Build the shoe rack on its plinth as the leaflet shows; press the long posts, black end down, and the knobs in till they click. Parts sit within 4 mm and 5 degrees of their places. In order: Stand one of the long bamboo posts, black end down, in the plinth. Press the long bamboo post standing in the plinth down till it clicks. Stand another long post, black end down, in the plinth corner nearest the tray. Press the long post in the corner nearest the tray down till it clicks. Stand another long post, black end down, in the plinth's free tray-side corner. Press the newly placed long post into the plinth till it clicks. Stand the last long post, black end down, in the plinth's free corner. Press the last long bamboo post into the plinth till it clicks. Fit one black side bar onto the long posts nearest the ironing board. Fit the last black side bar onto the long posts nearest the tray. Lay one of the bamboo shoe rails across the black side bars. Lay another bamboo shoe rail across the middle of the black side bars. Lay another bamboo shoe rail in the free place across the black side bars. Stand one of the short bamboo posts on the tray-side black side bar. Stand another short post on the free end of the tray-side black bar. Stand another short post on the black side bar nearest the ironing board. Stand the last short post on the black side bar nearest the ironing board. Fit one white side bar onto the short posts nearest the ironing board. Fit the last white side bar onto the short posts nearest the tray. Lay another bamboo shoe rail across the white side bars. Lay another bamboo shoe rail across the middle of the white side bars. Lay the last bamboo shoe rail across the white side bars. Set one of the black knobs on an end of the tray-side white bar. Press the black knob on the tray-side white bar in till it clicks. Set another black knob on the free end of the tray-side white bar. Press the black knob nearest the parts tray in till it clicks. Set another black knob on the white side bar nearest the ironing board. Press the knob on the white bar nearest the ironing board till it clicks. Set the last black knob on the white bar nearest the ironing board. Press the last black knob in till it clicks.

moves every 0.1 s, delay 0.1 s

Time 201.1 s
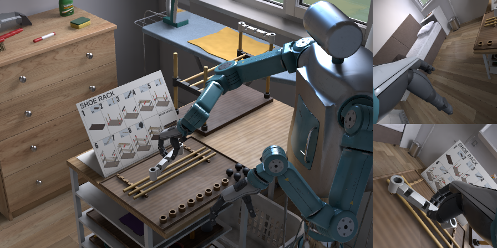C531 R488803705499600500414499552014t515531624i524560626m507561625e543749754 L538778586500600500598500518096t515512623i521394624m504394625e612780581

R508465554500480499500e522475566
R508465554500480499500e528473562
R508465554500481499500e534472558
R507466554500481500500e539472552
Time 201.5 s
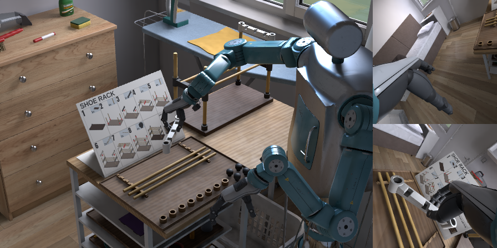C531 R492788728500600500403500524014t514531624i524560626m507561625e552739783 L538778586500600500598500518096t515512623i521394624m504394625e612780581

R507465554500481500500
R508465553500481499500
R508465553500481499500
R507466554500481500500
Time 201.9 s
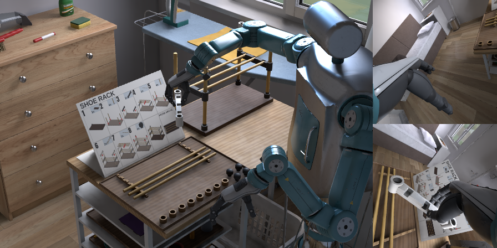C531 R496773752500600500400500496014t514531624i524560626m507561625e570727803 L538778586500600500598500518096t515512623i521394624m504394625e612780581

R507466554500481500500t504522492
R507466554500480500500
R508466553500480500500
R508467553500480500500
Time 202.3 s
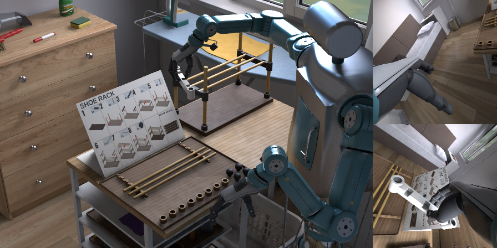C531 R499758775500600500405500467014t515531624i524560626m507561625e586720811 L538778586500600500598500518096t515512623i521394624m504394625e612780581

R507467553500481500500
R507472550500482499500
R507478545501483499500
R505488537501486499500
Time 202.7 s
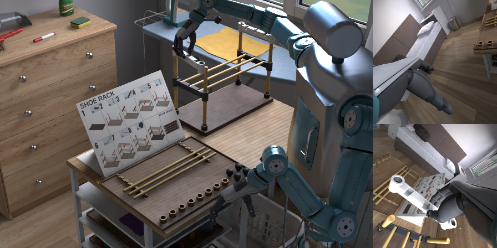C531 R502745798500600499418499443014t515531624i524560626m507561625e589718812 L538778586500600500598500518096t515512623i521394624m504394625e612780581

R504497529501489499500
R503505519501493499500
R501509511501496500500
R501508505
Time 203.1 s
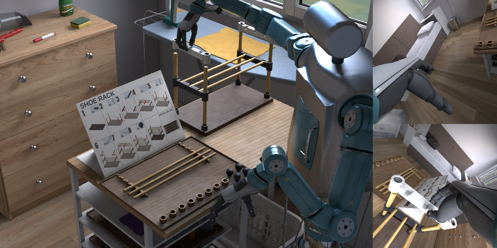C531 R504744809500600499427500432014t515531624i524560626m507561625e584718810 L538778586500600500598500518096t515512623i521394624m504394625e612780581

R500505501
R500502500
hold
hold
R500501500499500500500
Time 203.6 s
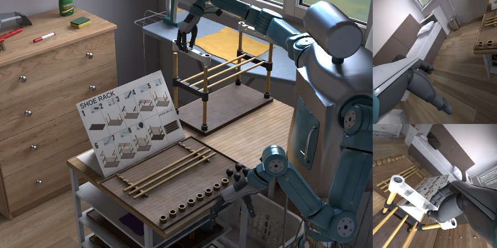C531 R504746810500600500427500431014t515531624i524560626m507561625e584718810 L538778586500600500598500518096t515512623i521394624m504394625e612780581

R499503500498500500500
R498505500497501500500
R498505500496501500500
R499505501497501500500
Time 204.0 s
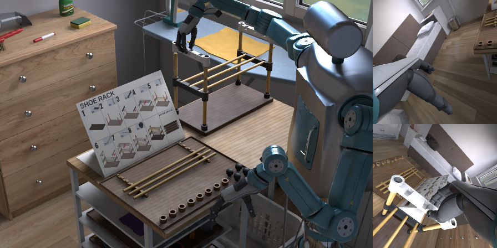C531 R504748810500600497427497432014t515531624i524560626m507561625e584719810 L538778586500600500598500518096t515512623i521394624m504394625e612780581

R500506500
R500506500
R500505500
R500505500
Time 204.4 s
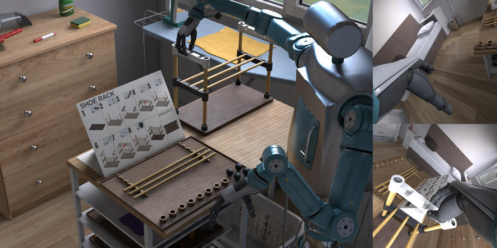C531 R503750810500600495426496432014t515531624i524560626m507561625e584719810 L538778586500600500598500518096t515512623i521394624m504394625e612780581

R500506500
R500506500
R500505500
R500505500
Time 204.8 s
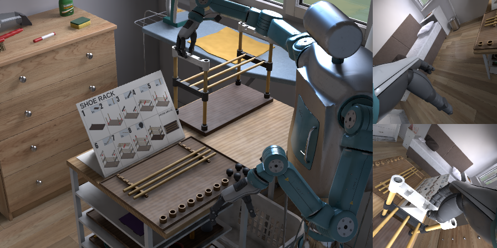C531 R503753810500600495426496432014t515531624i524560626m507561625e585720810 L538778586500600500598500518096t515512623i521394624m504394625e612780581

R500504500
hold
hold
R500500500t502513497i499493498m499494498
R500499500t500501500i500499500m500499500
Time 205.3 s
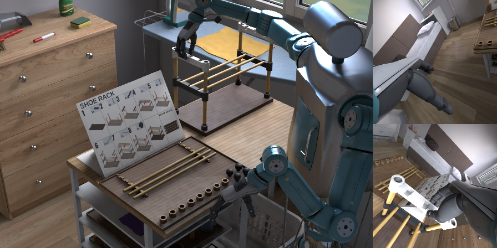C531 R503754810500600495426496432014t515531624i524560626m507561625e585720810 L538778586500600500598500518096t515512623i521394624m504394625e612780581

Rt500499500i500501500m500501500
Rt500499500i500502500m500502500
Rt500499500i500502500m500502500
Rt500498500i500502500m500503500
